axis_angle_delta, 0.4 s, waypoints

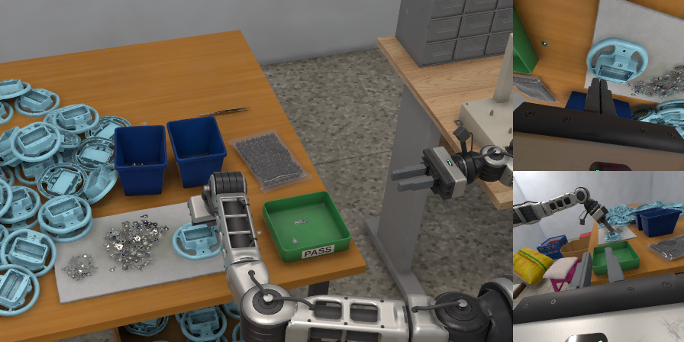R 489 103 133, 0 100 0, 100 0 0, 23. L 546 487 66, 50 1 -87, 0 100 0, 1. Camera -650 806 1304, 71 -24 -66, -30 -95 3

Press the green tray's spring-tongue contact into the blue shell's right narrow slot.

right position: 0.0 0.0 0.0
left position: -0.1 0.1 -0.5; rotation: -0.64 -0.32 -0.70 0.7; gripper: 0.0
